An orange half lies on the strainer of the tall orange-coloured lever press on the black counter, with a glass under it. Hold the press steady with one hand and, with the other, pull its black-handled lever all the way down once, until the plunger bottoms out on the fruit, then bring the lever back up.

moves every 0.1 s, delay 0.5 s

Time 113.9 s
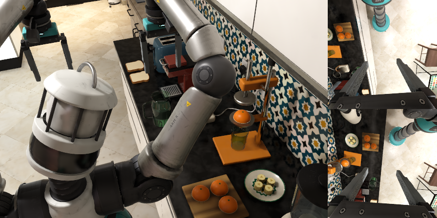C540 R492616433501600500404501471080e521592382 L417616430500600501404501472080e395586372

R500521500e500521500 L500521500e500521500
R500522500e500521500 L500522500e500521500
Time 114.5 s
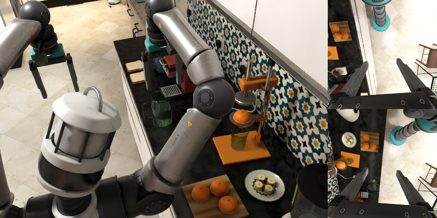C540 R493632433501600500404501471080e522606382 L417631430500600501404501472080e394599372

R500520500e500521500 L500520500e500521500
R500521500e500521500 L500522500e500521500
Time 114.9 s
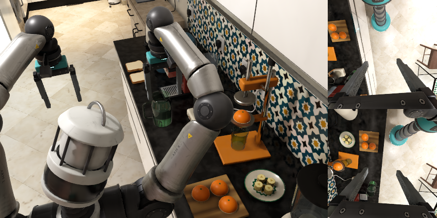C540 R493641433501600500404501471080e522615382 L417641430500600501404501472080e394608372

R500521500e500521500 L500521500e500521500
R500521500e500521500 L500521500e500521500
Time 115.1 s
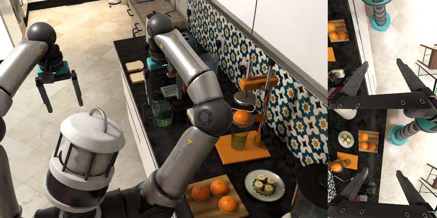C540 R493645433501600500404501471080e522619382 L417645430500600501404501472080e394613372

R500520500e499520500 L500520500e500521500
R500520500e500521500 L500520500e500521500
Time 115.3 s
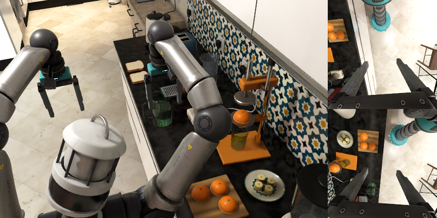C540 R493650433501600500404501471080e522624382 L417650430500600501404501472080e394617372

R500521500e500521500 L500521500e500521500
R500521500e500521500 L500521500e500521500
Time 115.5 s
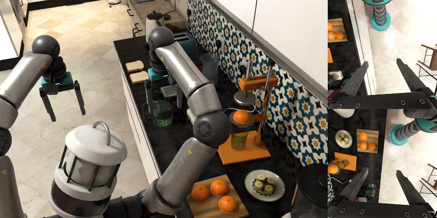C540 R492654433501600500404501471080e522628382 L417654430500600501404501472080e394622372

R500521500e500521500 L500521500e500521500
R500520500e500521500 L500520500e501521500
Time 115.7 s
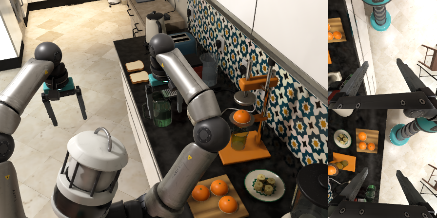C540 R493659434501600500404501471080e521633382 L417658430500600501404501472080e394626372

R500517500e498520500 L500517500e502521501
R500513500e496517501 L500513500e503521502
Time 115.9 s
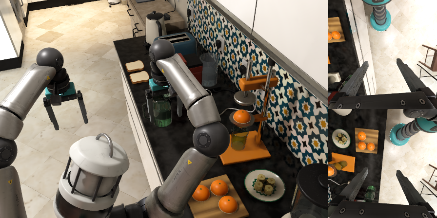C540 R493663433501600500404501471080e522637382 L417663430500600501404501472080e394631372

R500509500e497512500 L500509500e502514502
L500505500
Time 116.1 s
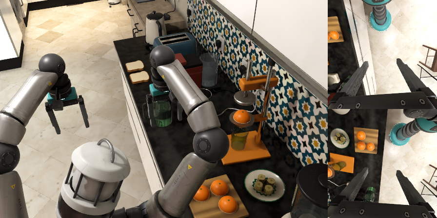C540 R493668433501600500404501471080e521642382 L417667430500600501404501472080e394635372

hold
hold
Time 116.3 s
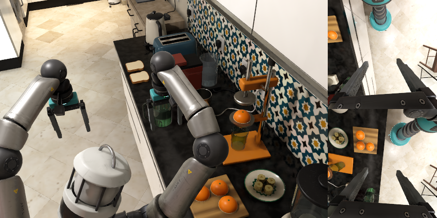C540 R493672433501600500404501471080e521646382 L417672430500600501404501472080e394640372

hold
R508508503499507501470
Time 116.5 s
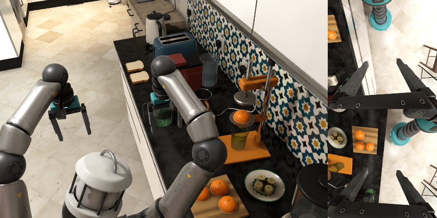C540 R493674433501600500404501471080e520649382 L417674430500600501404501472080e395644373

R518515506497514502500
R526521509496520502500e515513506
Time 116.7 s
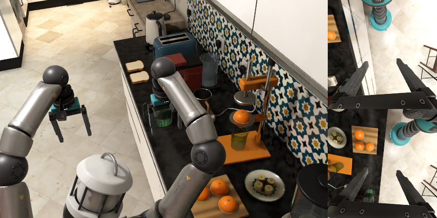C540 R493675434501600500404501471080e520649382 L417675430500600501404501472080e395644372

R530524511495524502500
R534528511495527502500
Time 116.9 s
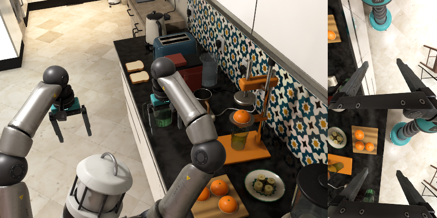C540 R493675434501600500404501471080e520649382 L417675430500600501404501472080e395643372

R537530511495528502500 L500500500
R538531510496529502500
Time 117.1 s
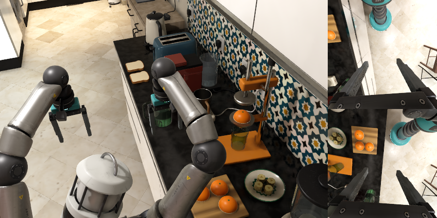C540 R495677434500600499402500478076e523651383 L417675430500600501404501472080e395643372

R538531510496530501500
R538531510497530501500
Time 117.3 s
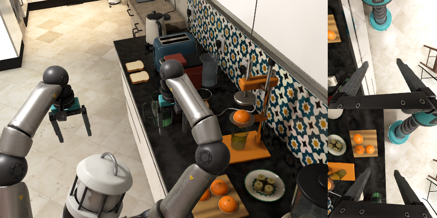C540 R501681437498600496400498494058e526654385 L417675430500600501404501472080e395644372

R538531510498530501500
R538532510499530501500
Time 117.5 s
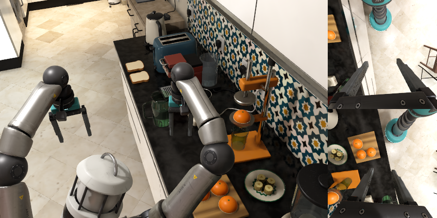C540 R508687439495600493401496514050e530657385 L417675430500600501404501472080e395644372

R538532509499530500500
R538532509500530500500e510513499
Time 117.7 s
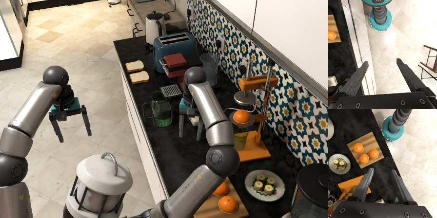C540 R516694442491599491407495536050e533661386 L417675430500600501404501472080e395644372

R538531509501530500500
R539531509502530500500
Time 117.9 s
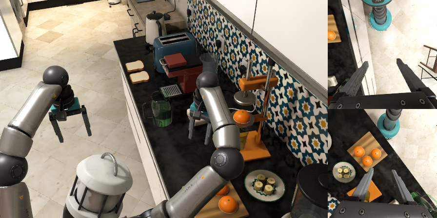C540 R524701444488599491417495556050e536665386 L417675430500600501404501472080e395644373

R539531510503529501500
R538530511505529501500
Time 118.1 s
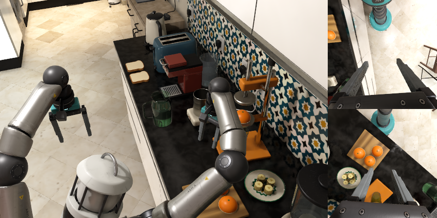C540 R532707447486599493432495573050e539669386 L417675430500600501404501472080e395644373

R537529511506529501500
R536527513508529502500
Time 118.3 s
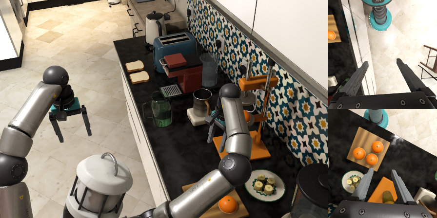C540 R541714449484599497450495587050e541671386 L417675430500600501404501472080e395644373

R535526515509529502500
R533524518511527503500
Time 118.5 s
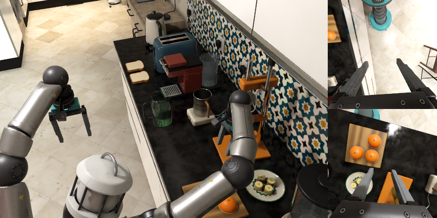C540 R549721451483599502471493595050e544675386 L417675430500600501404501472080e395644373

R530521520513526505500
R528517522515525507500
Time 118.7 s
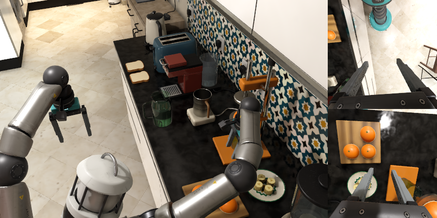C540 R557727454483598509492489599050e546679385 L417675430500600501404501472080e395644373

R526514524517524507500
R522512525518522508500
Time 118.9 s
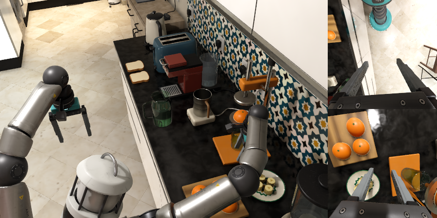C540 R565733457484597519514483598050e548683384 L417675430500600501404501472080e395644373

R520509524518521510500
R519505523519521512500
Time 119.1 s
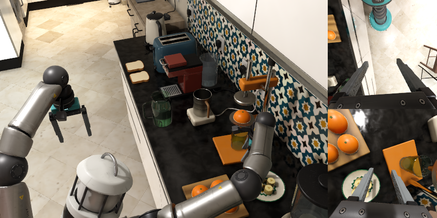C540 R572738461485594530534476591050e550687383 L417675430500600501404501472080e395644373

R518502522519520513500
R515499520518519514500
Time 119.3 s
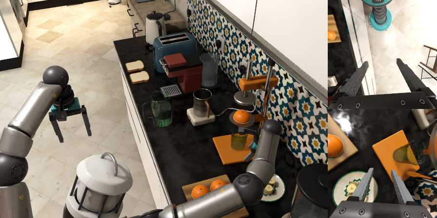C540 R577742466486589543551469580050e551691382 L417675430500600501404501472080e395644373

R514496518518519515500
R512493516518518516500
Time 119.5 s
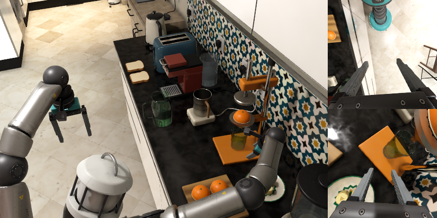C540 R582744471488582556566464566050e552694381 L417675430500600501404501472080e395644373

R510491514517517517500
R509491513515515517500
